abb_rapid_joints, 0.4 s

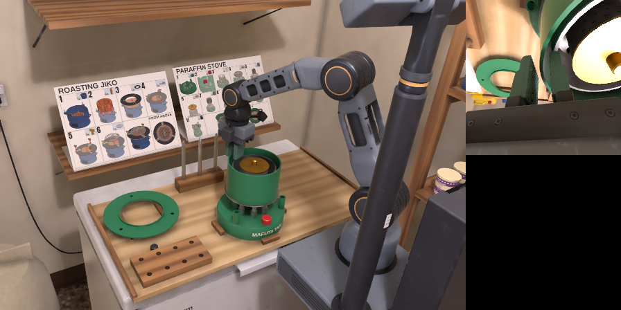R joints -19 20 101 1 59 89, 483 148 232, 0 1 -100, -94 -33 0, 18. Torso joints 566. Base. Camera -493 789 925, 72 -47 -52, -52 -85 5
MoveAbsJ [-19.1,20.1,100.9,0.5,59.1,89.4], vmax, fine, tool0;
g_MoveTo 17.8;
Set_torso [566.5];
Set_base [0.0,0.0,0.0];

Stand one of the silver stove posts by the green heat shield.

MoveAbsJ [-19.4,20.2,95.7,0.5,64.4,87.7], vmax, fine, tool0;
g_MoveTo 29.8;
